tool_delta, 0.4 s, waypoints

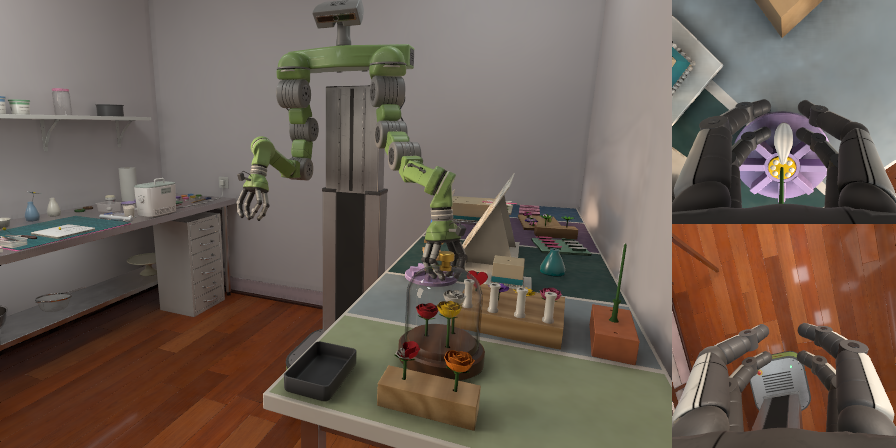R -306 322 1569, -15 93 -34, -82 8 56, 31, tips 18 -24 146, 18 23 147, -18 23 147, -18 -23 147. L 305 402 1167, 7 98 -18, -93 0 -37, 30, tips 18 23 146, 18 -23 146, -18 -23 146, -18 23 146. Base. Camera 437, 0 22 98, 100 -1 0

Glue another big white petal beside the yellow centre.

R500500500500500500501t500500500i500501500m500501500r500499500 L506496466500500499499t500499500i500501500m500502500r500498500 B500500500
